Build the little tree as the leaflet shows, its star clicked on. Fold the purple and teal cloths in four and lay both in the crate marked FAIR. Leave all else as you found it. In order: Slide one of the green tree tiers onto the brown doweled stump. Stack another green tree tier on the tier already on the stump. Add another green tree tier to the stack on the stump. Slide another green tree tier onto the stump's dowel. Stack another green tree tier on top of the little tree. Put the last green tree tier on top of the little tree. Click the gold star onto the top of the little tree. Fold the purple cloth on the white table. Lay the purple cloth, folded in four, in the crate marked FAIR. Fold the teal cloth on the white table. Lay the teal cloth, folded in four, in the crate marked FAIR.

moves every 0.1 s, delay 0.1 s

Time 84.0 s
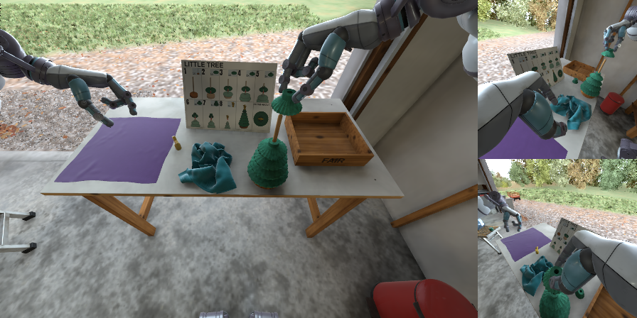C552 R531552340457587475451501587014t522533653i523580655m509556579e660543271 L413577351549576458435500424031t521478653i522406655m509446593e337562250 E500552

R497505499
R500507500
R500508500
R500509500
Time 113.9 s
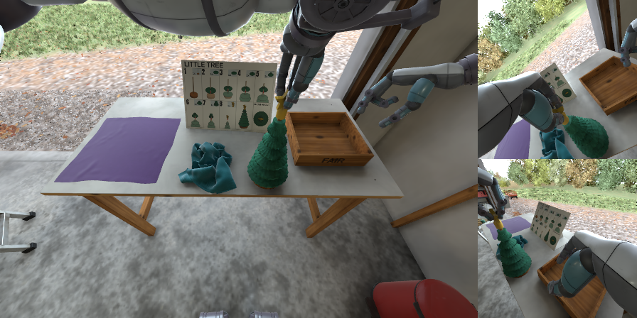C552 R601577349456586475451500587030t522523654i522593655m509554593e673541234 L531555339497600504499504400005t522457652i530430654m506432654e417502323 E500552

L500504500
L500507500
L500510500
L500509500
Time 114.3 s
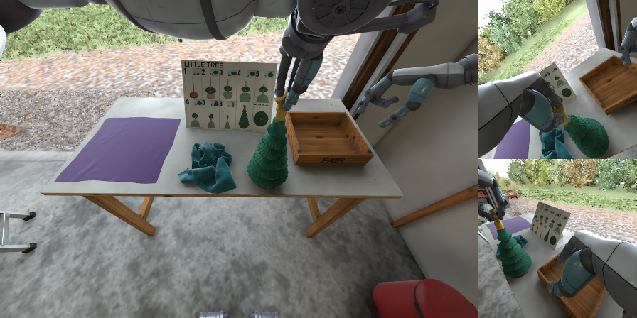C552 R601577349456586475451500587030t522523654i522593655m509554593e673541234 L531557339497600504499504400005t522457652i530430654m506432654e417503324 E500552

L500510500
L500512500
hold
L501512500t504469487m500512495
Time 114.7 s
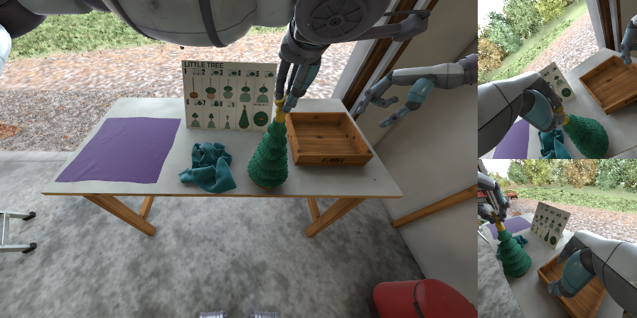C552 R601577349456586475451500587030t522523654i522593655m509554593e673541234 L531558339497600505499505400005t522457652i530430654m506432654e417504324 E500552

hold
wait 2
L500508500e500500500
L500504500e499497499
L500500500
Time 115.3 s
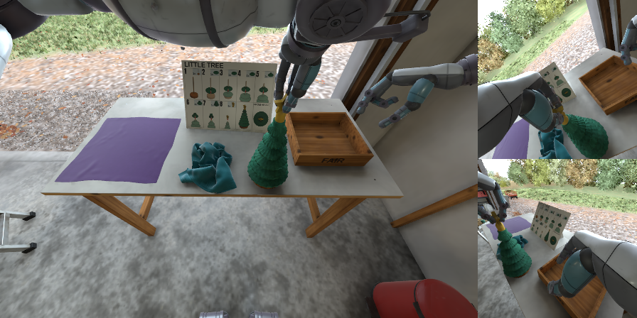C552 R601577349456586475451500587030t522523654i522593655m509554593e673541234 L531558339497600505499505400005t521457652i530430654m505432654e417503324 E500552

L500497500
L500496500
hold
hold
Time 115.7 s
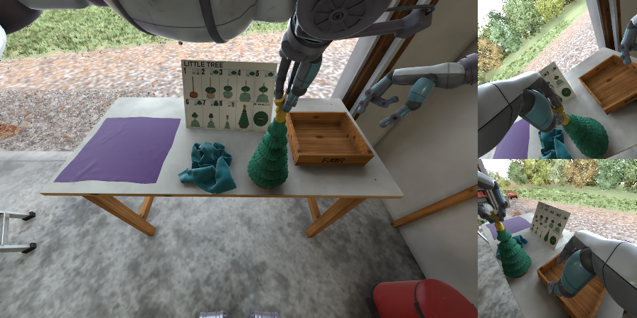C552 R601576349456586475451500587030t522523654i522593655m509554593e673540233 L531558338497600504499504400005t522457652i530430654m505432655e417502323 E500552

hold
L500499500
L501501500t503476491i499516493m501509495
L500501499t501492497i500506498m500503498
L500501499t500501500i500499500m500499500
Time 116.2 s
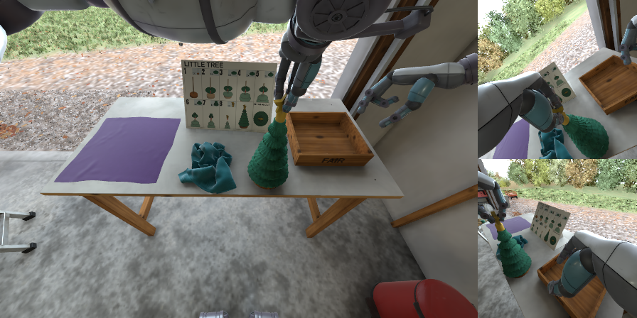C552 R601576349456586475451500587030t522523654i522593655m509554593e673541234 L531558339497600504499504400007t521458652i530430654m505431655e417503323 E500552

hold
Li500499500m500499500
Lt500501500
Lt500502500i500498500m500497500
Lt500507500i500493500m500491500
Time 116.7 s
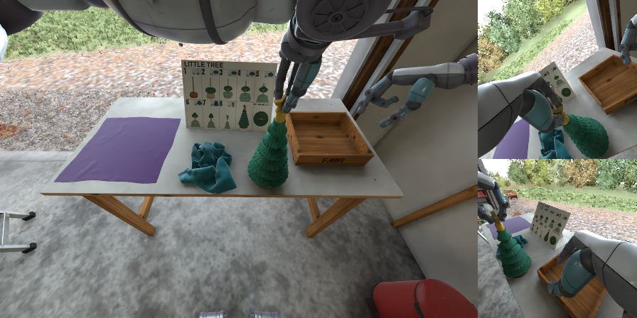C552 R601576349456586475451500587030t522523654i522593655m509554593e673541234 L531558339497600504499504400013t521461653i530427655m505428655e417503323 E500552

Lt500509500i500488499m501487499
Lt500510501i500488500m501487500
Lt500509501i500491501m500491500
Lt500505500m500495500
